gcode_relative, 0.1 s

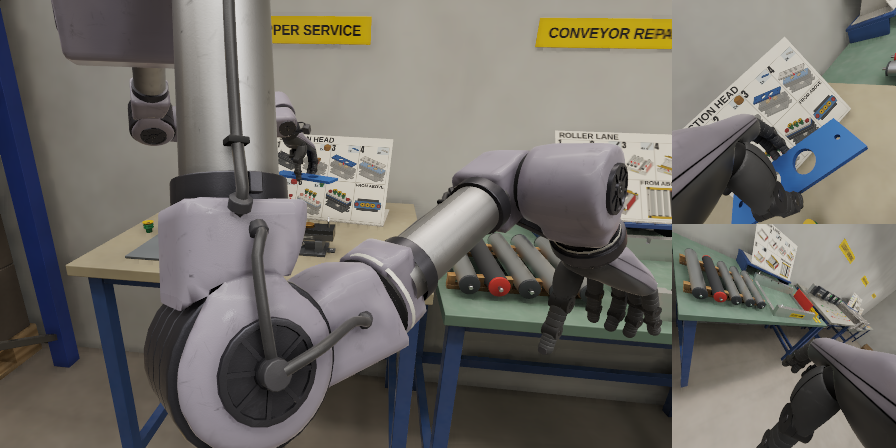R 401 -339 166, 0 0 -100, 100 0 0, 96, tips 15 -12 123, 26 105 124, 5 106 125, -16 106 122, -40 102 103. L 451 529 178, 0 0 -100, -84 -54 0, 50, tips 14 -15 124, 23 -79 126, 5 -79 125, -12 -43 56, -28 -40 51. Base. Camera -66 -555 444, 47 82 -33, 87 -49 2

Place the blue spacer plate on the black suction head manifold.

T2 G91 G1 X-12.4 Y-20.0 Z-5.3 A0.0 B-0.1 C2.6 S35.3
